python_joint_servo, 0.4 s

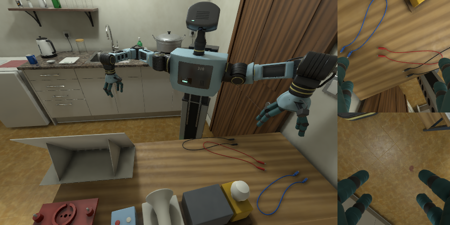R joints 94 126 -86 127 92 -97 14, 236 -500 178, 0 -1 -100, 98 -22 0, 64, tips 19 -40 131, 19 40 131, -19 40 131, -19 -39 131. L joints 154 70 -132 99 112 -106 114, 413 390 332, 0 0 -100, 0 -100 0, 112, tips 19 66 131, 19 -66 131, -19 -66 131, -19 66 131. Torso joints 739. Base. Camera 942 157 697, -74 -28 -61, -36 93 2
right.servo_j([1.638, 2.197, -1.499, 2.211, 1.608, -1.692, 0.237])
right.gripper.move(0.064)
right.move_thumb(0.019, -0.040, 0.131)
right.move_index(0.019, 0.040, 0.131)
right.move_middle(-0.019, 0.040, 0.131)
right.move_ring(-0.019, -0.039, 0.131)
left.servo_j([2.682, 1.222, -2.310, 1.729, 1.948, -1.846, 1.997])
left.gripper.move(0.112)
left.move_thumb(0.019, 0.066, 0.131)
left.move_index(0.019, -0.066, 0.131)
left.move_middle(-0.019, -0.066, 0.131)
left.move_ring(-0.019, 0.066, 0.131)
torso.move(0.739)
base.move(0.000, 0.000, 0.000)

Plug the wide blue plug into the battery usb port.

right.servo_j([1.652, 2.195, -1.495, 2.211, 1.610, -1.710, 0.239])
right.move_index(0.019, 0.040, 0.132)
right.move_middle(-0.019, 0.041, 0.131)
right.move_ring(-0.019, -0.040, 0.131)
left.servo_j([2.681, 1.216, -2.303, 1.721, 1.952, -1.853, 1.996])
torso.move(0.729)
base.move(0.000, 0.000, -0.001)
